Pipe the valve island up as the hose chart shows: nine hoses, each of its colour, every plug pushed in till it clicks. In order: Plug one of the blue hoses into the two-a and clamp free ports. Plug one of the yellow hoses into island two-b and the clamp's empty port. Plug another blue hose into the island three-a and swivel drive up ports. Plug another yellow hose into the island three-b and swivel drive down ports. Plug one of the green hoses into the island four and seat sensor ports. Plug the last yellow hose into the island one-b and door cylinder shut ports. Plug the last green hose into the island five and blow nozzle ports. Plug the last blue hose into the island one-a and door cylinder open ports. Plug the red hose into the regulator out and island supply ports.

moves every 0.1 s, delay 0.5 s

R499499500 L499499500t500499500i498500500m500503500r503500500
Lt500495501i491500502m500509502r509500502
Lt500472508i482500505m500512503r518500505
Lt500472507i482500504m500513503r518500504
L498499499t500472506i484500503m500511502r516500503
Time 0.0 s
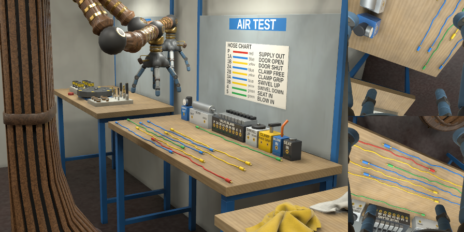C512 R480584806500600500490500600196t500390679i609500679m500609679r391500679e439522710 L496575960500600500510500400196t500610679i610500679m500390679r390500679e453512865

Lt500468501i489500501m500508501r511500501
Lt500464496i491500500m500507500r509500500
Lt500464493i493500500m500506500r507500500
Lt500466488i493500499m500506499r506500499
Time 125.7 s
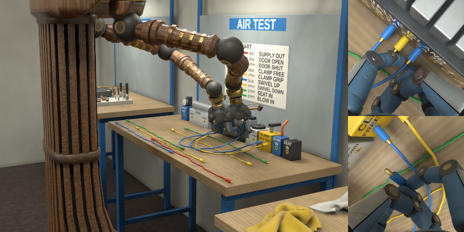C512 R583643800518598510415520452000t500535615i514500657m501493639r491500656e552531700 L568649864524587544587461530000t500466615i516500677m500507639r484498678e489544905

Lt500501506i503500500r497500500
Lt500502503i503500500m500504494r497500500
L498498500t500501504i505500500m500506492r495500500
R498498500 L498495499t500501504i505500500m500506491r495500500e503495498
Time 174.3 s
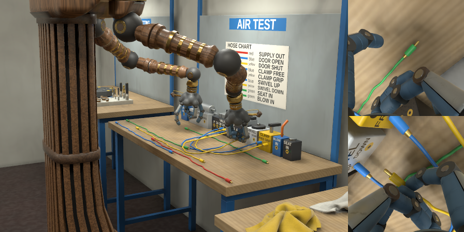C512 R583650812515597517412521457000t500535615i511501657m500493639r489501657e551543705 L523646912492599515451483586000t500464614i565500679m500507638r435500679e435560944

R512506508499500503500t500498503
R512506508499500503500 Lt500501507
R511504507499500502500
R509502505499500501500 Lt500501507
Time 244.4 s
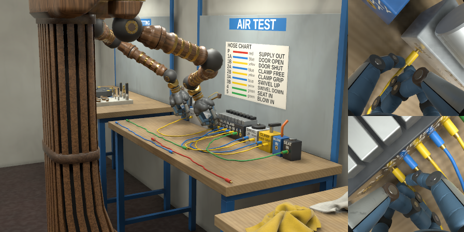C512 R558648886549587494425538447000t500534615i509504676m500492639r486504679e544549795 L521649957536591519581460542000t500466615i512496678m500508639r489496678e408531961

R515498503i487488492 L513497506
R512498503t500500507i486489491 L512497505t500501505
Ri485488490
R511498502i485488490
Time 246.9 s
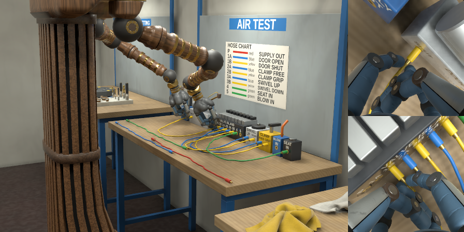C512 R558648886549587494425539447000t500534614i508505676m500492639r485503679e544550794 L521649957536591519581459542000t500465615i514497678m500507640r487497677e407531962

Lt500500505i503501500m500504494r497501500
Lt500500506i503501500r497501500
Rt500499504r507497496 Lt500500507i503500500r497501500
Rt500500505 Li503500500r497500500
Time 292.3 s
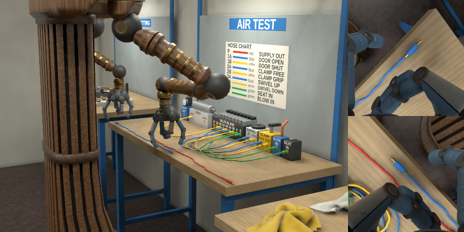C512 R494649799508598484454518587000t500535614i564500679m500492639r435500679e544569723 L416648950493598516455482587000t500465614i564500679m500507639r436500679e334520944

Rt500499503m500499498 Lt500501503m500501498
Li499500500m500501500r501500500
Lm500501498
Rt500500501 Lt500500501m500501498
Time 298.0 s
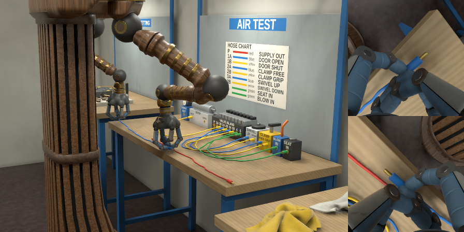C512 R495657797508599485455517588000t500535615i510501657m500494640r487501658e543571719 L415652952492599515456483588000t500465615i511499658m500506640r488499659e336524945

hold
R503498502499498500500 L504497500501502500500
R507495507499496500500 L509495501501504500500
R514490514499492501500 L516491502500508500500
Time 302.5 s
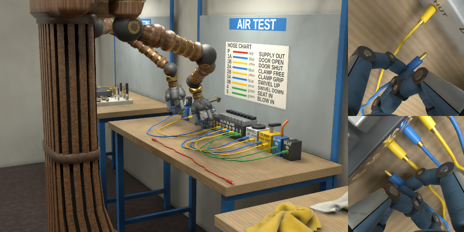C512 R550653890528594480414515450000t500535615i511501658m500494640r487501658e537544808 L509643943518598510587479545000t500466615i511499659m500507640r488498659e415513962

R502496501503498495500
R503496501503499495500
R505496502502499496500e498496504
R505497502
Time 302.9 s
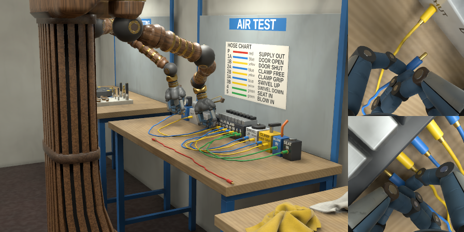C512 R553654891526594479414512451000t500534614i510501658m500493639r487501658e535545810 L509643943518598510587479545000t500466615i511499659m500507639r488498659e415513962

R505497502501499499500
R503498500501500499500
R501498499501500499500t500500504i497498497r503498497
R500497498501500499500t500500505r503498498
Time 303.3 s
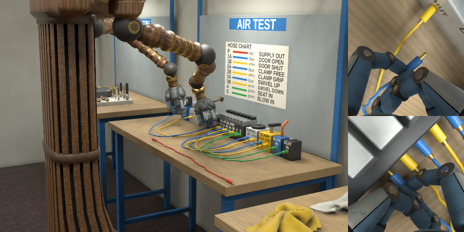C512 R555653893532593483416519449000t500533614i511503658m500493640r487503658e536544809 L509643943518598510587479545000t500466615i511499659m500507639r488498659e415513962

R499498498501500498500
R498498498
hold
Rt500500506m500496494
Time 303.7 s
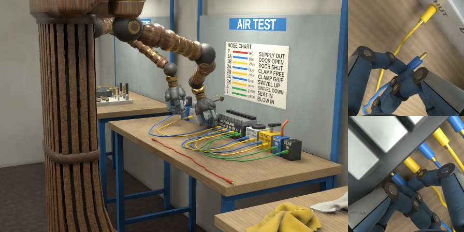C512 R556653893534593484417522449000t500534614i511504658m500493640r487504658e536543809 L509643943518598510587479545000t500466615i511499659m500507639r488499659e415513962

Rt500499503m500496494
hold
hold
hold
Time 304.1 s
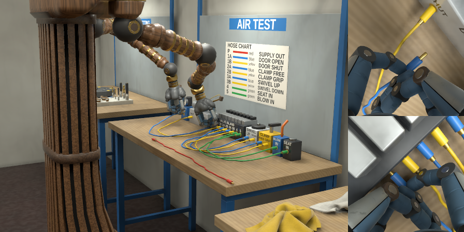C512 R556653893536592485417524449000t500534615i511503658m500493639r487503658e537543809 L509643943518598510587479545000t500466614i511499659m500507639r488499659e415513962

R499498499t500500504
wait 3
Rt500500506i506500504r495500503
R499498498t500499503i506499504r494499504
Ri506497504r494497504
Ri497498500m500496494r502498501
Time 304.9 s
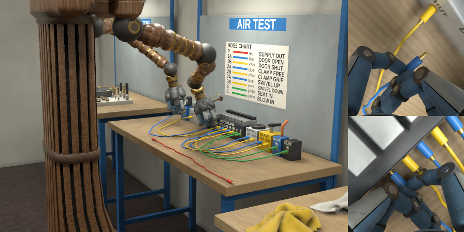C512 R556653893536592485417523449000t500534615i511503658m500493639r487502659e537543809 L509643943518598510587479545000t500466614i511499659m500508639r488499659e415513962

Ri497499500r503499500
Rt500499504r503500500
Rt500500505i497500500r503500500
Rt500500506i497500500r503500500
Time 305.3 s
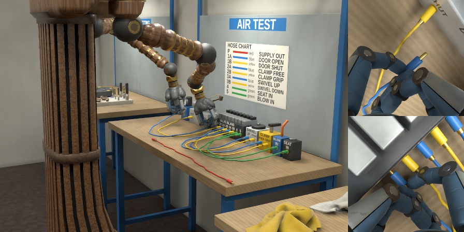C512 R555652893536592485417524449000t500534615i516502661m500493640r483502661e537543809 L509643943518598510587479545000t500466615i511499659m500507640r488499659e415513962

Ri497500500r503500500
Rt500500507i497499500r503500500
R500499499i497499500r503500500
Rt500498503i497498500
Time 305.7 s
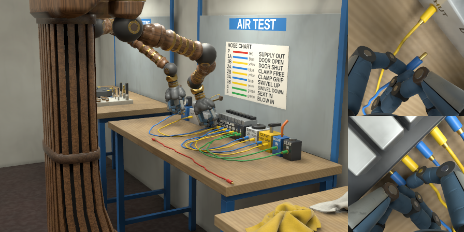C512 R555652893536592485417524449000t500534615i514501662m500493639r484500662e537543809 L509643943518598510587479545000t500466614i511499659m500507639r488499659e415513962

Rt500499505i493498500m500492490r507499500
R499499498500499499500m500492489
R499498498501499498500i493497500r507498500
R499497498502499497500t500500506i492497499r507499499
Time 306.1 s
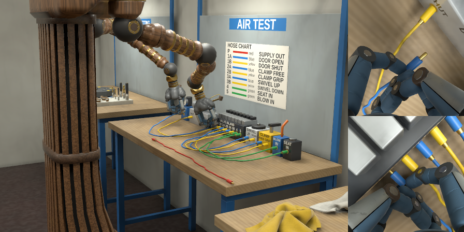C512 R555652893536592485417524449000t500535615i512500663m500494640r486500663e537543809 L509643943518598510587479545000t500466615i511499659m500507640r488499659e415513962

R498497498503498496500i492498499r508499499
R497497498503498495500t500499507i493499499r507500500
R497496499503499495500
R497496499503499495500
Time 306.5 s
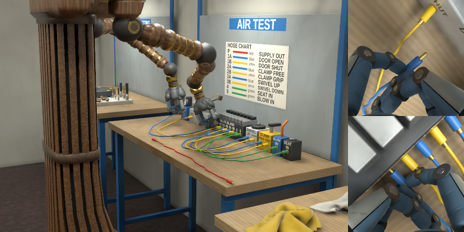C512 R555652893537592485418524448000t500535615i511500666m500493639r487500667e537542809 L509643943518598510587479545000t500466615i511499659m500507639r488499659e415513962

R497496498502498495500
R497496498502498496500
R497496499502499497500t500499505i510503506r485502507
Ri513504508r484504508
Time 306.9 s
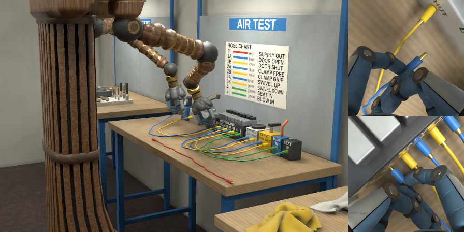C512 R554651893543590490421532448000t500535615i511499670m500493639r487499671e539541807 L509643943518598510587479545000t500466615i511499659m500507640r488499659e415513962

Rt500500506i514504507r484504507
Rt500500507i506500504m500492489r495500504
Ri500498502r502498501
Ri493498500r507498500
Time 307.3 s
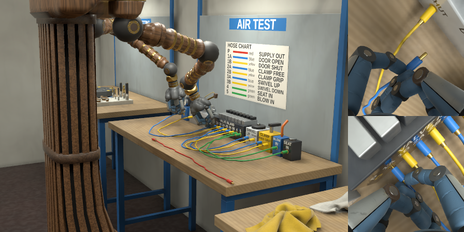C512 R554649893549587494425539447000t500535615i510498671m500493639r488499672e540540806 L509643943518598510587479545000t500466615i511499659m500507639r488499659e415513962

Ri492499499r508499499
Rt500499505i490499498r509499499
Ri489500497r510500498
Ri489500495r511500496
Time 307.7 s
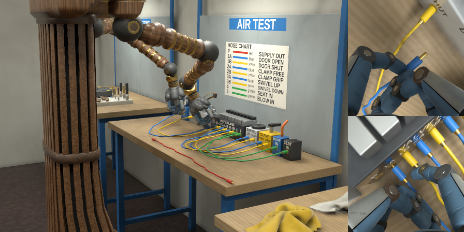C512 R553649893550587494425539447000t500535615i523502679m500493639r472502680e540540806 L509643943518598510587479545000t500466614i511499659m500507639r488499659e415513962

Ri488500495r512500495
Rt500500506i486500492r513500493
Rt500500507i486499491r513500493
Ri485499490
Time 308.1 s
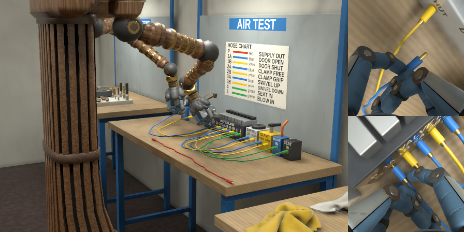C512 R553649893549587494425539447000t500535615i514500678m500493640r481500680e540540806 L509643943518598510587479545000t500466615i511499659m500507639r488499659e415513962

Ri485499490
hold
Rt500499505
hold
hold
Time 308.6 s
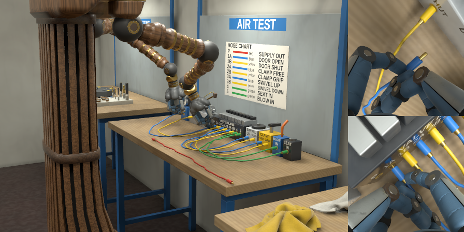C512 R553649893549587494425539447000t500535615i509500677m500492639r486500679e540540806 L509643943518598510587479545000t500466614i511499659m500508639r488499659e415513962

R501498499
R503498500
R505497500
R507497501
R509496502
R510497503e497497505
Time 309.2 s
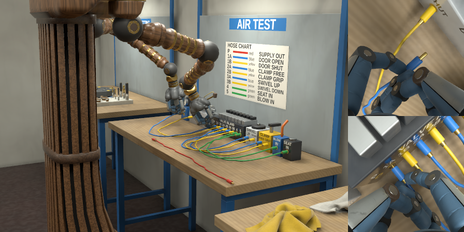C512 R553649893549587494425539447000t500534615i509500677m500492639r486500679e540540806 L509643943518598510587479545000t500466614i511499659m500507639r488499659e415513962

R511497503
R511497503i490492494m500492488
R513497504i486489491
R514497504i485489491
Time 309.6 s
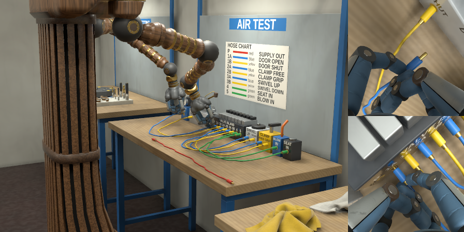C512 R555648894549587494425539447000t500534615i509504676m500492639r486504678e540540806 L509643943519598510587479545000t500466615i511499659m500507640r488499659e415513962

R513497503t500500506i485489490
R512497503t500500507
Ri485488490
hold
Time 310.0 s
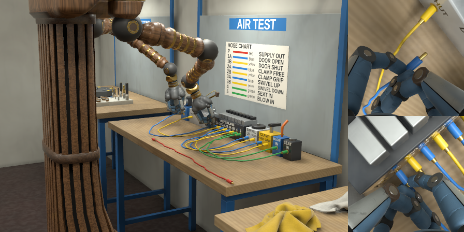C512 R556648895549587494425538447000t500534615i509509676m500492639r486510678e539539807 L509643943519598510587479545000t500466615i511499659m500507639r488499659e415513962

hold
R507499500t500499503i494494498m499496494
R503499498i497497499r508492497
R497500495
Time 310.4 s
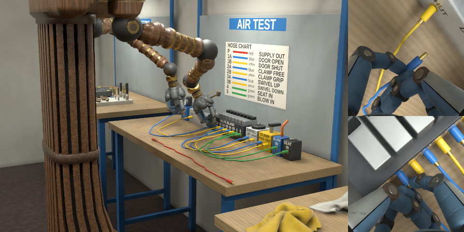C512 R558647896548587494424538446000t500534615i509512675m500492639r486513678e539539808 L509643943519598510587479545000t500466614i511499659m500507639r488499659e416513962

R492502492m500496494
R490502492t500500504i495499497r508495495
R490501492t500500505r508500495
hold
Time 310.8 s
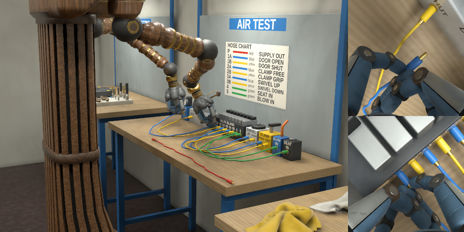C512 R558647896548587494425538447000t500534615i509512676m500492640r486512678e539539808 L509643943519598510587479545000t500466615i511499659m500507639r488499659e416513962

R496500496t500500507i495502497r507502496
Rt500500506r507499496 L499499498
Rt500499503m500496494r507498496
R497499498i503495500r497500500
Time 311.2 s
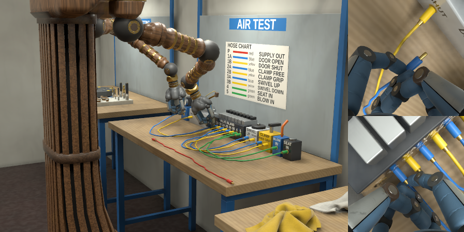C512 R555648894550587494425539447000t500534614i510507677m500492639r486504678e540539806 L510643943518598510587479545000t500466614i511499659m500508639r488499659e416513962

Ri503495500
R498499498i503495500r497503500
Rt500499504i503498500r497500500
Rt500500505i503499500r497498500
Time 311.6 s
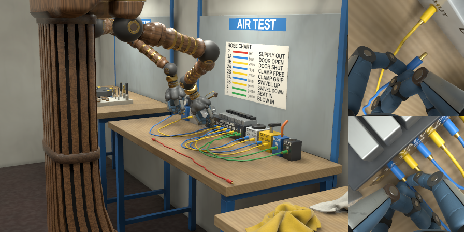C512 R554648893550587494425540447000t500535615i509506676m500493640r487503678e540539806 L509643943518598510587479545000t500466615i511499659m500507640r488499659e415513962

Rt500500506i503500500r497497500
Ri503500500r497497500
Ri503500500r497498500
Rt500499503i503500500r497499500
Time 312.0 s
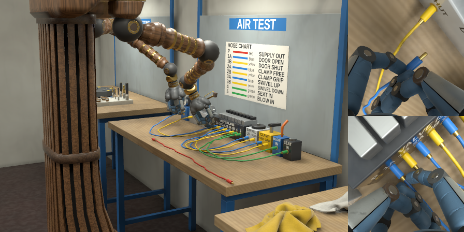C512 R554648893550587494425539447000t500534614i512500676m500493639r484504678e540539806 L509643943518598510587479545000t500466614i511499659m500508639r488499659e415513962

Ri503500500r497499500
Ri503500500r497500500
Ri503500500r497500500
Rt500499504i503500500r497500500
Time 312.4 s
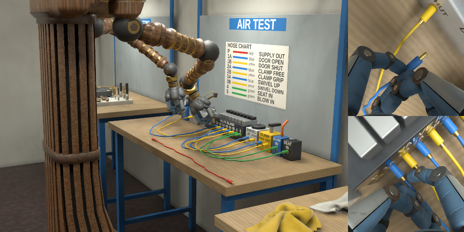C512 R554648893549587494425539447000t500535615i516500676m500493640r481501678e540539806 L509643943518598510587479545000t500466615i511499659m500507640r488499659e415513962

Rt500500506i505500500m500494491r495500500
R498496499t500500507i505500500r495500500 L499498498
R496492499i505500499r495500499 L499497498
R494485499i505500499r495500499 L499496497
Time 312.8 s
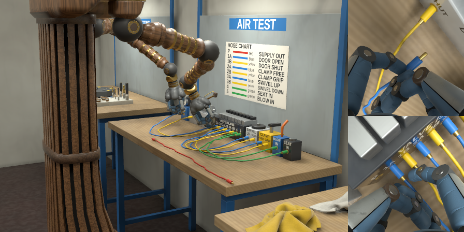C512 R554648893549587494425539447000t500534615i519500676m500493639r478500677e540539806 L509643943518598510587479545000t500466614i511499659m500507639r488499659e415513962

R492480496500501500500t500499504i506500500m500494491r495500499e502489502 L499496496
R492479487500503501500i508500502r493500501e507487495 L499495495
R493479477500506501500i509500502r492500501 L499493494
R495481464500508502500i509500502r492500501 L499492493
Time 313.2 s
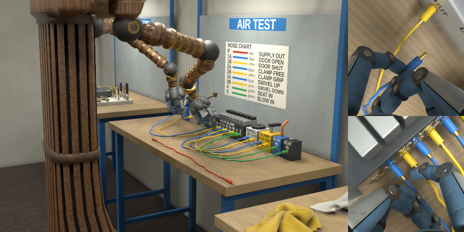C512 R553647893549587494425539447000t500535615i524500676m500493639r473500677e540539806 L509643943518598510587479545000t500466615i511499659m500507640r488499659e415513962

R496484455501510503500t500499505i508500501r492500501 L498491493
R498487450501512503500t500500506i508500501r491500501e519496467 L499491492
R498489448501512502500t500500507i509500501r491500501e518495465 L500491491
R499491447501512502500i509500501r491500501e516498464 L501491490
